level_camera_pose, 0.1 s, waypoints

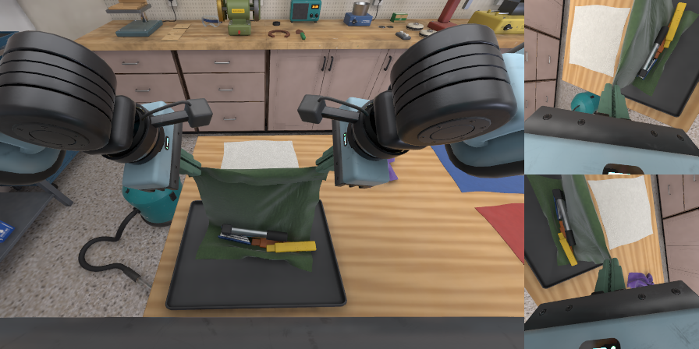R 111 263 255, -19 88 45, 5 -45 89, 2. L -125 267 250, 20 88 44, 5 44 -90, 3. Base. Head 0 49. Camera 1358, 0 75 66, 100 0 0
R528566314481588545505455589002 L469567313520588544505544410003 B500500500 E500500

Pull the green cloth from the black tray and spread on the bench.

R528565314482588544505456590000 L469565313520587546505546411006
